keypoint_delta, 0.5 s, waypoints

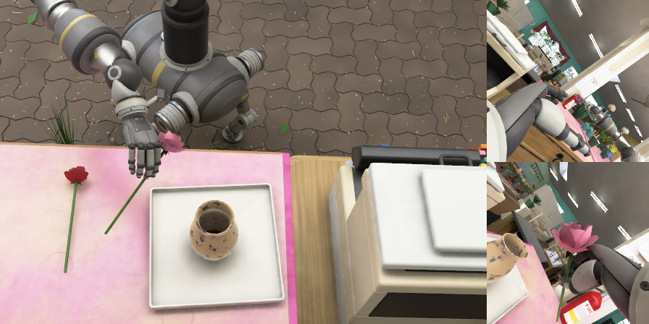R -127 999 581, 2 80 -59, 48 -53 -70, 0, tips 13 33 104, 17 44 105, 3 44 105, -11 39 103, -24 41 92. L 227 960 1149, -93 -17 -33, -34 3 94, 81, tips 13 10 103, 18 -89 104, 3 -89 105, -11 -90 102, -24 -88 86. Camera 1554, 5 85 52, 100 -6 0

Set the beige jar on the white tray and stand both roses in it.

R544442473550500509529499504t498508497i500496498m501495498r500501500l500501500 L500500500
